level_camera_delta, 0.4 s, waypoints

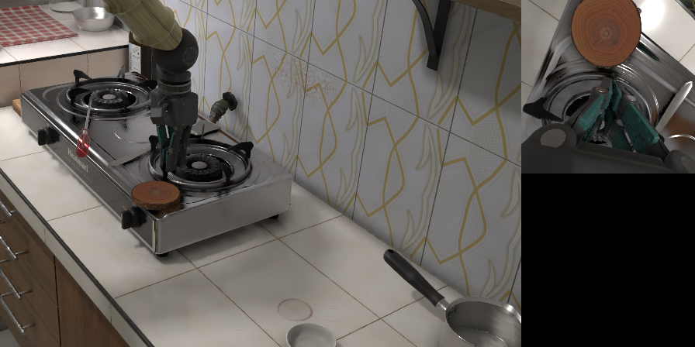R -125 681 1295, 0 100 0, -81 0 59, 3. Camera 836, 4 48 88, 100 -8 0

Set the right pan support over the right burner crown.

R500501500500499500527
